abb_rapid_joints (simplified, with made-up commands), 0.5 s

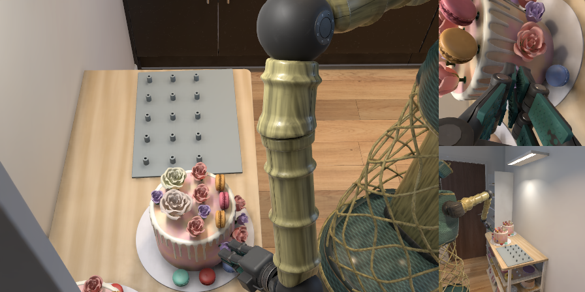R joints 107 -7 29 91 102 82 -108, 713 -94 133, 7 -80 -59, -13 58 -80, 4. Torso joints 802. Camera 1009 277 1169, -34 -49 -80, -82 58 0
MoveAbsJ [107.4,-6.6,28.9,91.0,101.7,81.9,-108.1], v10, fine, tool0;
g_MoveTo 4.1;
Set_torso [801.8];

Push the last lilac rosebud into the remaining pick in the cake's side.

MoveAbsJ [107.2,-6.4,28.5,91.1,101.3,81.6,-108.0], v10, fine, tool0;
g_MoveTo 7.2;
